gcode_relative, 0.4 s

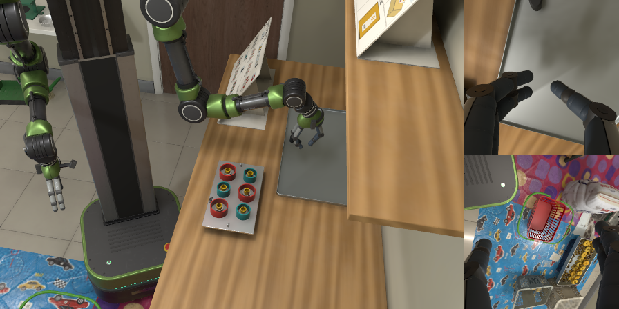R 173 -220 784, 34 0 -94, 94 0 34, 126, tips 0 -75 146, 12 74 147, -12 74 147. L 282 647 913, 1 -1 -100, 20 98 -1, 22, tips 0 20 146, 12 -19 146, -12 -19 147. Base. Camera 1272 18 2012, -66 23 -72, 31 95 3

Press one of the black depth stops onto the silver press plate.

T2 G91 G1 X-25.2 Y92.4 Z-8.5 A0.3 B-0.2 C11.2 S21.9
